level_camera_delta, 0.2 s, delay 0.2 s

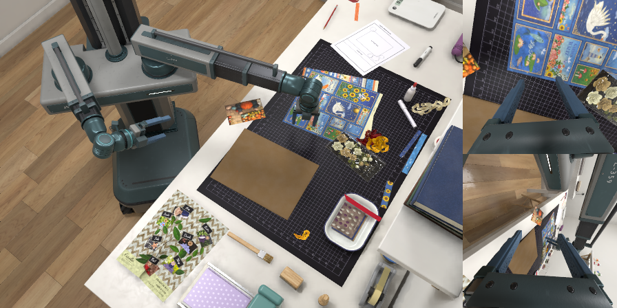R -297 1237 797, 69 45 56, 35 -89 29, 76. L 218 1366 887, 1 99 12, 99 0 -16, 66. Camera 2179, -4 87 48, 100 5 0

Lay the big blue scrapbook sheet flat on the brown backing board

R500500500 L562502474487537503500
